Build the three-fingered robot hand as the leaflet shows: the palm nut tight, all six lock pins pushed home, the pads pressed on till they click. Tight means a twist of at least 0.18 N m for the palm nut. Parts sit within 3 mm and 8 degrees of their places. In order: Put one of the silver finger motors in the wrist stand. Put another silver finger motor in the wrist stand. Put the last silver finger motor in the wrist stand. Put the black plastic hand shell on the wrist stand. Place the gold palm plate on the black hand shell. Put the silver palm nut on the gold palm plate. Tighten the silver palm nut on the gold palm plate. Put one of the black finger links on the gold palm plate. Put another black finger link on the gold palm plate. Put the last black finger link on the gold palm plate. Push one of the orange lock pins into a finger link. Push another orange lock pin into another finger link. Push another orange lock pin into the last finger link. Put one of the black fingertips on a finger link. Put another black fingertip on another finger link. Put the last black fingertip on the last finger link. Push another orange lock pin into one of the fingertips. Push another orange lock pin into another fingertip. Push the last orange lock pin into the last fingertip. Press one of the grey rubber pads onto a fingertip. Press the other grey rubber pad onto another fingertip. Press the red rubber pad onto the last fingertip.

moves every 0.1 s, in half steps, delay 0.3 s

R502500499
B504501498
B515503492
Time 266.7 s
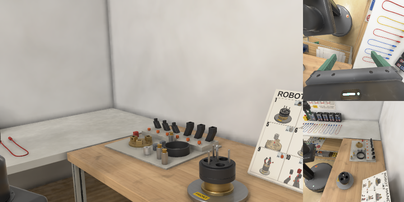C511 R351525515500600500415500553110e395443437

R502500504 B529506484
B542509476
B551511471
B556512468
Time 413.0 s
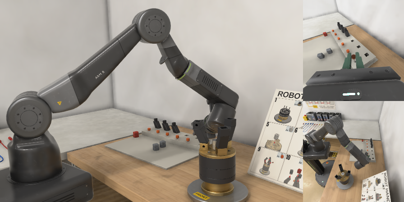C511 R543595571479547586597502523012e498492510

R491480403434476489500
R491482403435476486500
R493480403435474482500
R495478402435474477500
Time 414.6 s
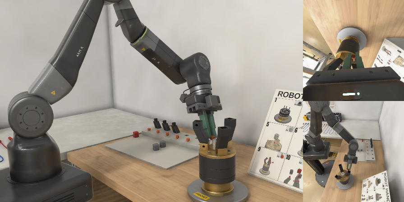C511 R543580497513589457578518560012e470464510

hold
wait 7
R500496496
R503496489
R505496488502502499500
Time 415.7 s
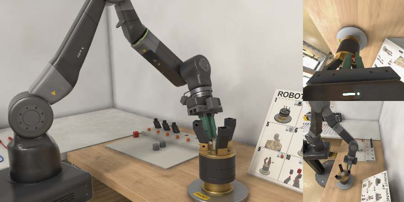C511 R543580497513589457578518560012e470464510

R504498491
hold
hold
hold
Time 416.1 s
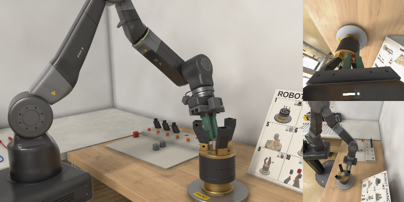C511 R544580495513590457578517560012e471464509

R501498493
R505498488
R508498485
R508498485
R507498487
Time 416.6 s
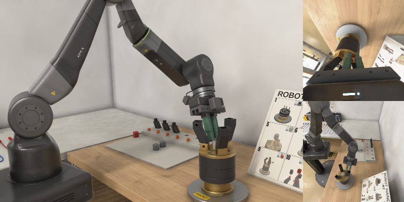C511 R545580494513589457578517560012e472465508

R503498489
R501498493
hold
hold
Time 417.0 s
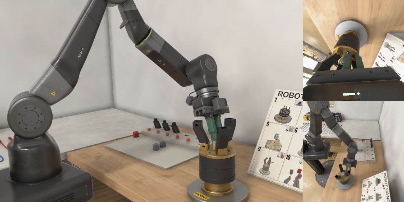C511 R547580491513590458578517560012e473465507

R500498496497500499510
hold
hold
hold
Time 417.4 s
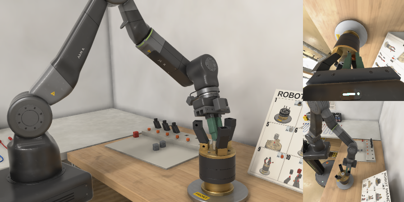C511 R547580491513590458578517560012e473465507

hold
hold
R497492504
R492482511
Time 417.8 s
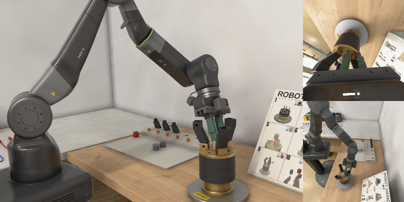C511 R547580490513589457578517560022e473465507

R486474525503500501500
R482470539506502504500
R481480559513508509500
R476500584525514519500
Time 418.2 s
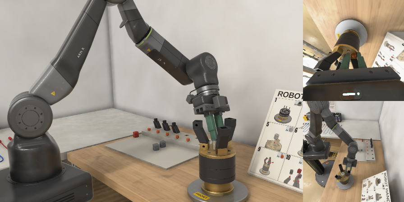C511 R546577493513590457578517560022e471464508

R474520608539518527500
R473530624550522533500
R476534629558524533500
R477534626562524533500
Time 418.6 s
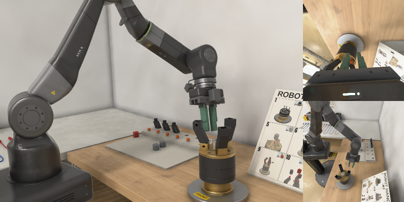C511 R542577511498596474582517555022e471465511

R478530624565524530500
R481528620566524524500
R483526621567526522500
R486524622568526519500
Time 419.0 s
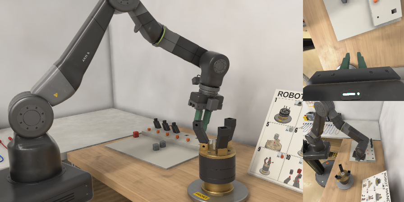C511 R537584538474595519587515547022e479472513

R490524622567528513500
R491526619565530509500
R491528606557526507500
R494530584542522503500
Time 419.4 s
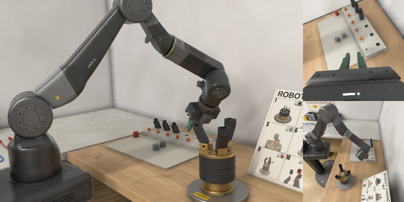C511 R534590565470569566593507536022e488481514

R494530555527514500500
R495526525513506500500
R496520506
hold
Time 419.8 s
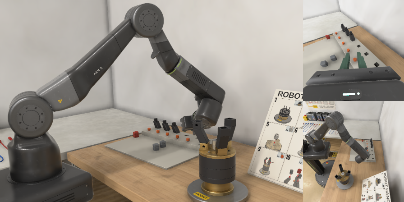C511 R533597584480544588597500522022e495491518

hold
hold
hold
hold
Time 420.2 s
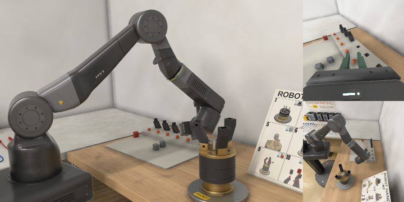C511 R533599585481542589598500521022e497494518

hold
R499512498
R501524497
R501528497
R499524498
R497512499
hold
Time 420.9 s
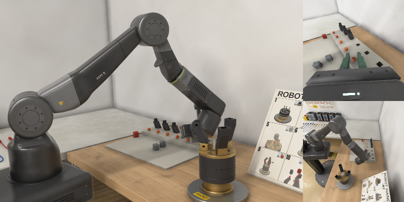C511 R533604584480542589598500521022e499497519

hold
R498498501500500500477
hold
hold
hold
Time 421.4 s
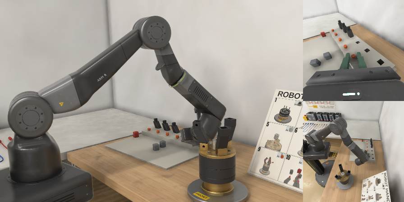C511 R533605584481542589598500521022e499498519

hold
R497500499
R497494499
R497484499
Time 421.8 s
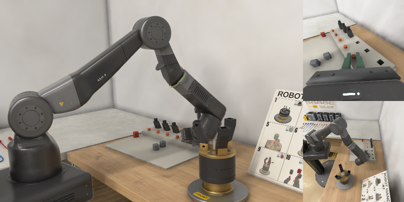C511 R533605584480542589598500521013e499498519

R496470500
R496458502
R493448495499500494500
R485438483499496485500
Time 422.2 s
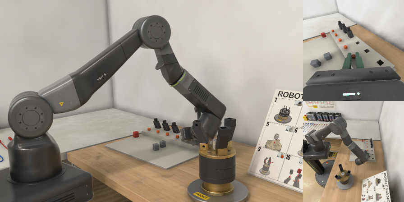C511 R533603584481542589598500521013e498496518

R470430468498490470500
R452424450495484451500
R443424437491480439500
R445432427490476436500
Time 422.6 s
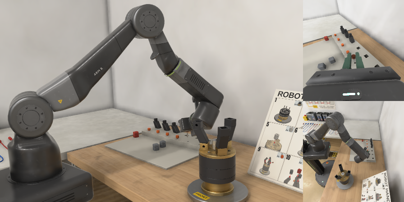C511 R531592582483544588597492523012e490483515

R453448421488472437500
R463462414486470438500
R471474409484470438500
R479484403482468439500
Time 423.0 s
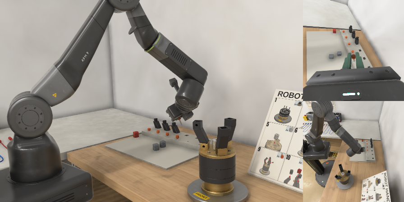C511 R521578569491554584583458536012e476467508

R486492402481464440500
R492498401479462441500
R494502400477462442500
R496504399476462445500
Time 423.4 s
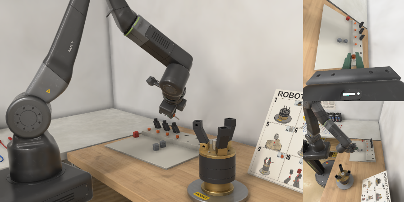C511 R515572550501565576546432557012e461456498

R496504399473458447500
R496502399472456449500
R496502399470456450500
R495504394467456454500
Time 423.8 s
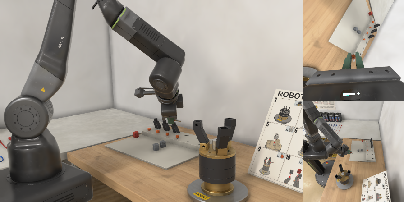C511 R514572528510573567496433574012e453452491

R498504391467454456500
R503504388465452457500
R512504391465452462500
R524506398466456468500
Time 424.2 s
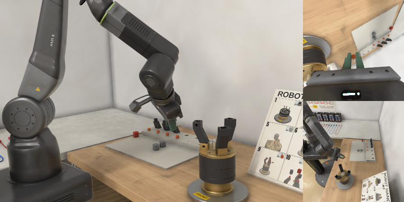C511 R513572502520582553445464575012e446449483

R540508412470462473500
R556510429472466476500
R559516452477472482500
R551524476486482489500
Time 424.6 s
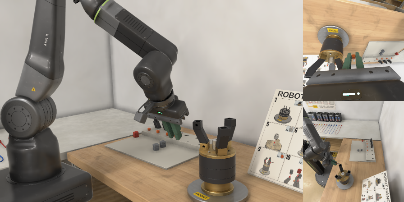C511 R517573480527587541417500555012e447449478

R538526494492490493500
R522522507
R507516510
hold
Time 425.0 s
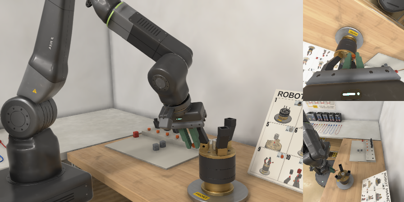C511 R528577471530589534409516538012e457453476

hold
hold
hold
hold
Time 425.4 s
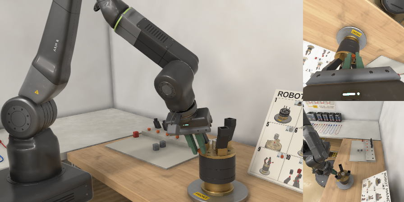C511 R530580472531589534409517537012e459454476

hold
hold
hold
R499500503
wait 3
R501498506498498501500
R504500512498496501500
R505500513
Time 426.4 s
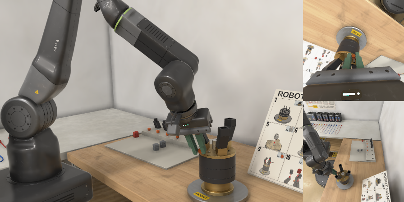C511 R530580472531589534409517537012e459454476

R504500512
R502498508
hold
hold
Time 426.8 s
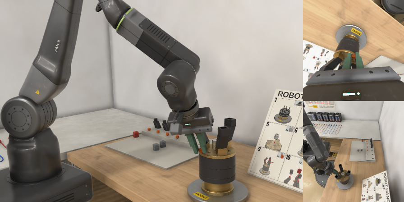C511 R531580474529590533408517536012e460455477

hold
R502498508
R505498513
R505500518
R505500518
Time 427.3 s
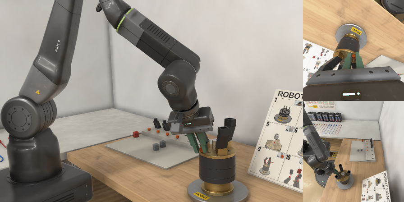C511 R532580475530589533408517536012e460455478

R504498516
R504498512
R502498508
hold
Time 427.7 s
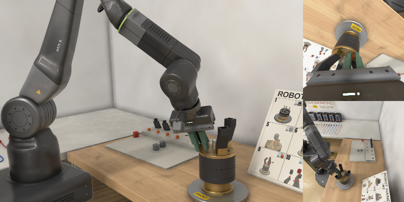C511 R533580479529590533408517536012e460455479

hold
hold
R502500508502500499510
hold
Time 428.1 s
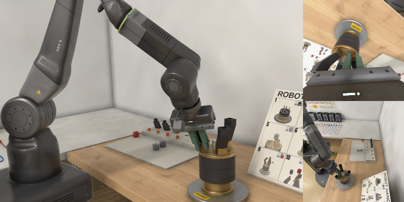C511 R533580479529590533408517536012e460455480

hold
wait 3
R498494501
R492484493
R484476486501500502500
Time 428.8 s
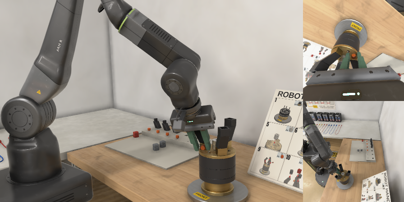C511 R533580479529590533408517536022e460455480

R475472486502502504500
R463478499507506510500
R449490515513512520500
R437504539521518532500
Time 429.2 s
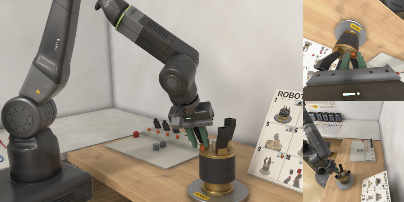C511 R531576477528590534408515537022e456453479

R426514567525524541500
R427516582528528546500
R433516588526530547500
R451514588524532546500
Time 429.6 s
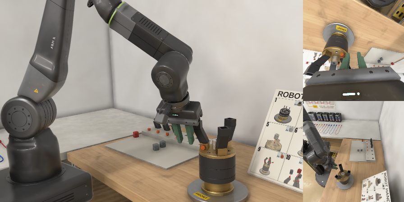C511 R520576483517589542412494547022e453452479

R471512589523536545500
R490512590520542544500
R506512596520548544500
R519512598518550545500
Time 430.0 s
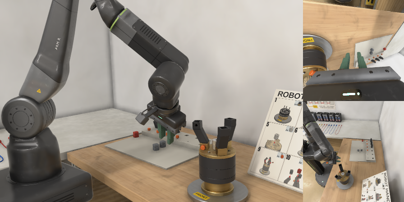C511 R508579501498583556434457561022e456453483

R528512598517550545500
R531510601517550547500
R531510601517550547500
R529510600517548547500
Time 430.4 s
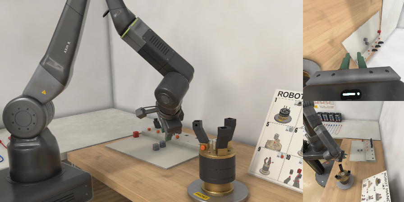C511 R511582525494572569483431570022e467459490

R526510599516548548500
R525510597517546550500
R523510598517544552500
R519510598517542554500
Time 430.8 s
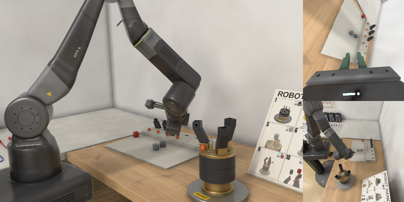C511 R517585546497561579534426559022e475465498

R513510596517540554500
R511512596517538556500
R510514594516538557500
R506516591516534557500
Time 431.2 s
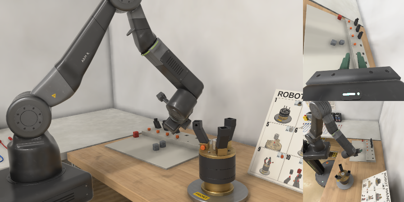C511 R521587568500551586576444533022e481472507

R501518585517530554500
R501526572513526547500
R499534555509520536500
R498534535507514523500
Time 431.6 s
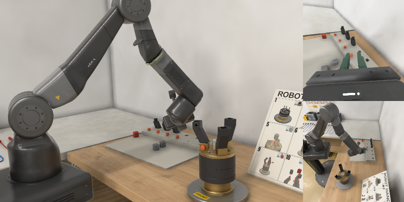C511 R523590585502542591596475509022e485478515

R499528516504508512500
R498518505
R498508501500500500500
hold
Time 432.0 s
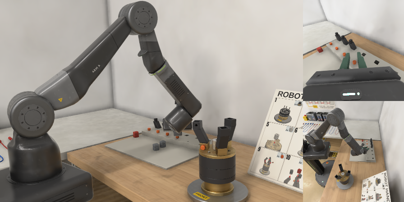C511 R523598596505537593600500495022e490488524

R497498499500500500500
R497498499
hold
hold
hold
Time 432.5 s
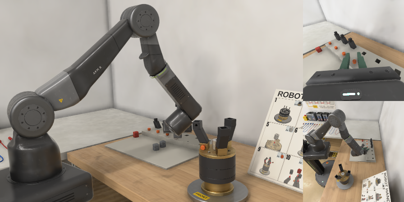C511 R523599596505537593600500495022e490489524

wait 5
R498512496
R499524494
R500528496
R497522499
R497512499
R497504499
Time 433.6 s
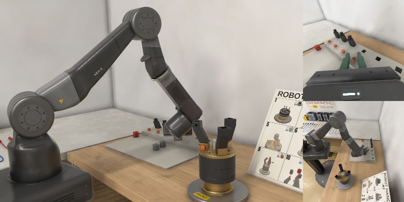C511 R523604595505537593600500495022e493492525

hold
hold
R497498499500500500477
hold
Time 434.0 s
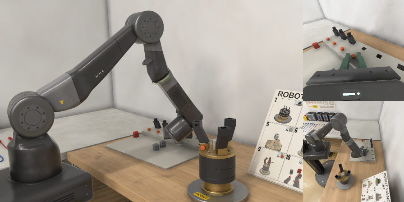C511 R523606595505537593600500495022e494494525

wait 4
R497496499
R497488499
R498476501
R498464501
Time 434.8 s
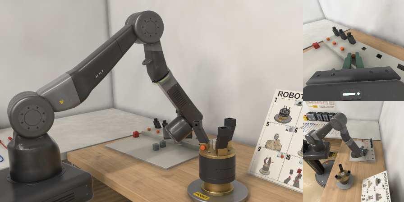C511 R523605595505537593600500495012e494494525

R499456498
R507446492501500502500
R520436486501498506500
R540426473501496515500
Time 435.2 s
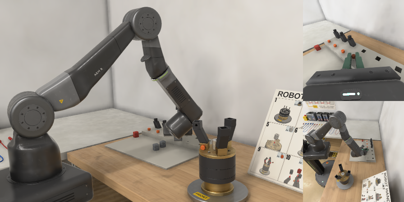C511 R523600595505537593600500495012e490488523

R559422461499494521500
R567426450497492524500
R566436439495494525500
R562448428491496527500
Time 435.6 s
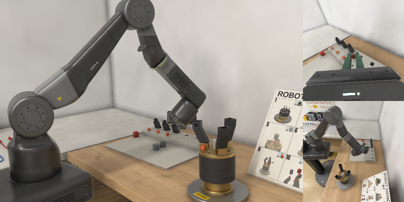C511 R530585591500537593600508497012e487480517

R554462416488496529500
R546476405482496531500
R541486396479498533500
R536496390473502536500
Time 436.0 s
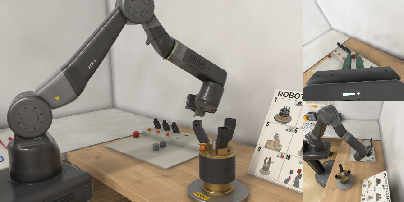C511 R544573576488541590596528500012e489479508

R533502384469504536500
R532504383465508536500
R534504382460512536500
R532504383455514534500
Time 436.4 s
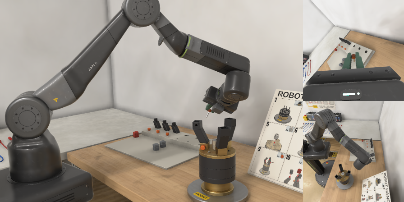C511 R553570556477550584587549495012e493482501

R533506380452518534500
R533506380451524532500
R533506380450526530500
R528504380451528527500
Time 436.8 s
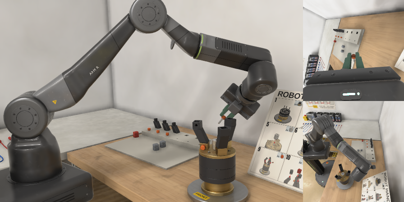C511 R562571527467567566567566467012e499488492

R520506382452530525500
R506506389456530520500
R490508402462528517500
R472510418467524515500
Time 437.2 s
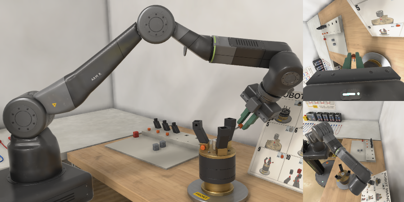C511 R569573500462580546542560432012e504496485

R456512432471520513500
R452518455479514506500
R455524474488508504500
R468524490495504503500
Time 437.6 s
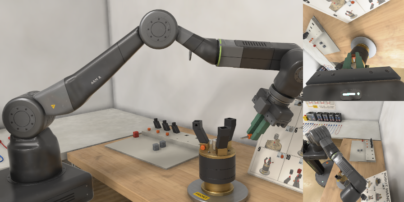C511 R567575479459586531519542411012e503494480

R479518499
R488508504
hold
hold
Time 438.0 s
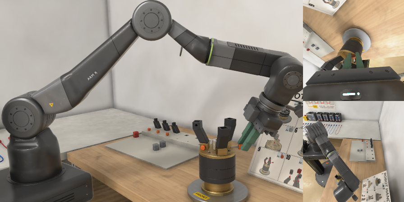C511 R559580474458587527512535407012e500490479

hold
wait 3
R491498500
R486498498
R483496497
